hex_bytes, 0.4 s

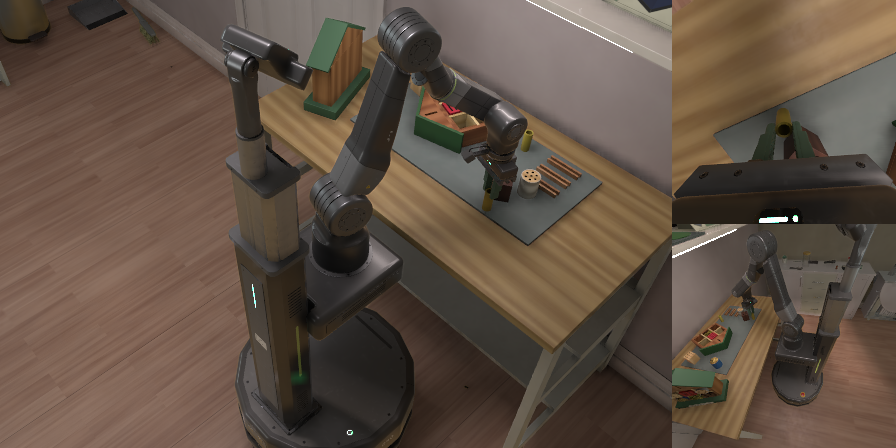R 397 1311 1269, 0 100 0, -39 0 92, 24. Base. Camera 1387, 0 75 66, 100 0 0

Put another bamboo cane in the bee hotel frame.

7F88115E3800800800D2F800800800
